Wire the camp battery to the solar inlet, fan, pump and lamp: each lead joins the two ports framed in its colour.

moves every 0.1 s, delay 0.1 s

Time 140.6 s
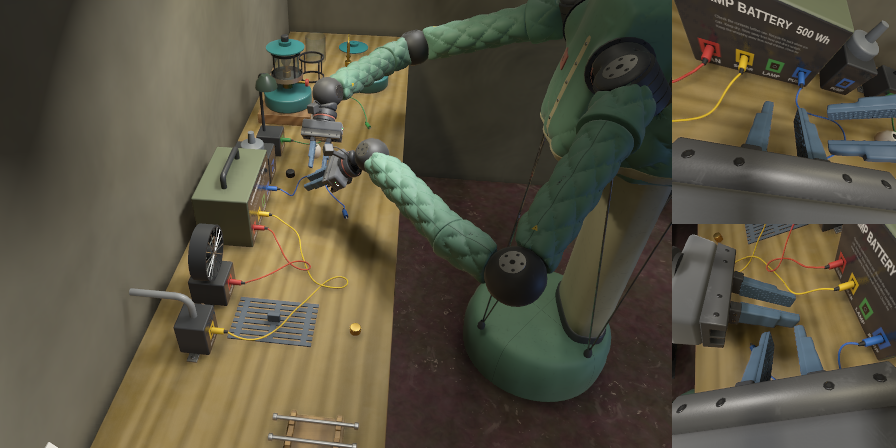C540 R489723574489566426401500515027e570694717 L483728563423559525521486597026e592694445

R531515495496483500500 L536481465493506499500e529469467
R529516495496484500500 L536481466494507499500e531468470
R527522493496485500500 L535481467494506500500
R524528492497488499500 L533482469494505500500
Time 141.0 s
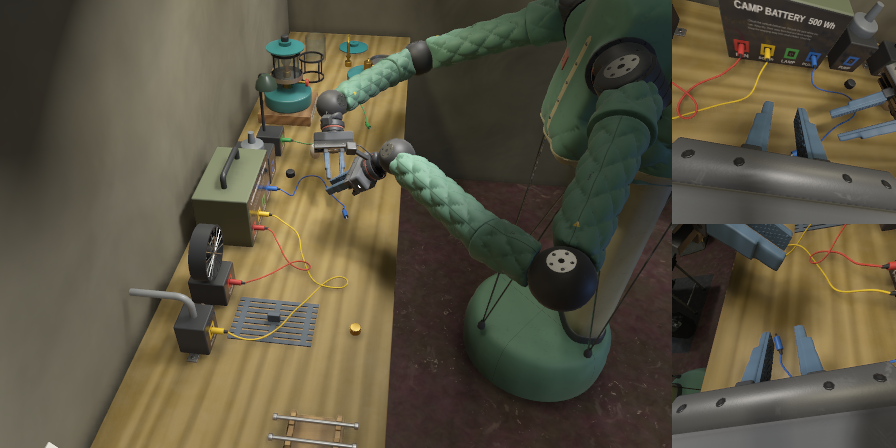C540 R502731572508561421401500490027e574703716 L499720548426562526530495595026e606680429

R516527492498493499500 L526486476496503500500
R507520494 L517490484498502500500
R502511498 L509495492
hold
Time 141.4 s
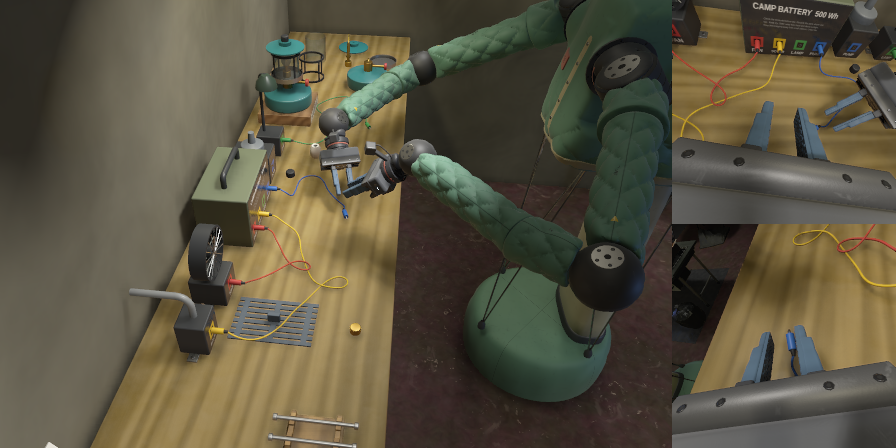C540 R508742568516559421402500481027e577711712 L509715538427563526534500594026e619669420

hold
hold
R502508496500499501500
R502517491
